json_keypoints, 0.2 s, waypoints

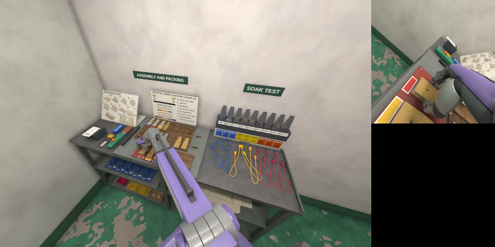R 715 -76 856, 6 -5 -100, 87 50 3, 39, tips 15 19 122, 24 74 123, 7 74 123, -8 31 76, -18 32 68. Base. Camera 21 114 1618, 59 -52 -62, -66 -75 0
{"arm": {"points": [707.7, -70.0, 975.5, 689.5, -90.8, 855.0, 740.9, -61.1, 856.8], "thumb": [15.1, 19.2, 121.8], "index": [24.0, 73.6, 122.9], "middle": [6.7, 73.7, 123.4], "ring": [-8.3, 30.7, 76.0], "little": [-18.0, 32.0, 68.1]}, "base": [0.0, 0.0, 0.000]}

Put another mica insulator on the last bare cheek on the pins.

{"arm": {"points": [708.2, -69.7, 972.0, 690.8, -90.4, 851.8, 739.6, -62.8, 853.0], "thumb": [15.1, 21.6, 122.2], "index": [23.9, 73.3, 122.9], "middle": [6.6, 72.1, 123.0], "ring": [-8.5, 30.5, 74.8], "little": [-17.5, 32.3, 68.6]}}
